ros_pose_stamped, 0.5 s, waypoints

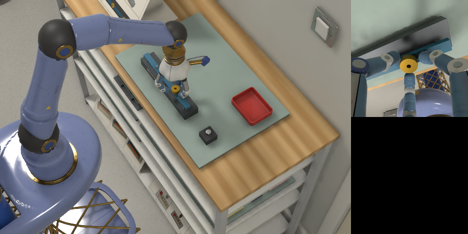R 478 -80 942, -1 -1 -100, -86 -52 1, 33, tips 0 -25 147, 21 12 146, -21 13 147. Base. Camera -114 -894 2412, 31 42 -85, 79 -62 -3
pose: {position: {x: 0.4777, y: -0.0803, z: 0.9420}, orientation: {x: 0.871, y: -0.491, z: -0.002, w: 0.004}}
gripper: {position: 0.0330}
thumb: {thumb_x: 0.0000, thumb_y: -0.0246, thumb_z: 0.1470}
index: {index_x: 0.0208, index_y: 0.0121, index_z: 0.1465}
middle: {middle_x: -0.0214, middle_y: 0.0126, middle_z: 0.1469}
base: {forward: 0.0000, left: 0.0000, turn_left: 0.000}

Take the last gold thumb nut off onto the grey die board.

pose: {position: {x: 0.4775, y: -0.0799, z: 0.9418}, orientation: {x: 0.667, y: -0.745, z: -0.001, w: 0.004}}
gripper: {position: 0.0089}
thumb: {thumb_x: 0.0000, thumb_y: -0.0172, thumb_z: 0.1466}
index: {index_x: 0.0158, index_y: 0.0090, index_z: 0.1461}
middle: {middle_x: -0.0144, middle_y: 0.0086, middle_z: 0.1461}
base: {forward: 0.0001, left: -0.0001, turn_left: 0.000}
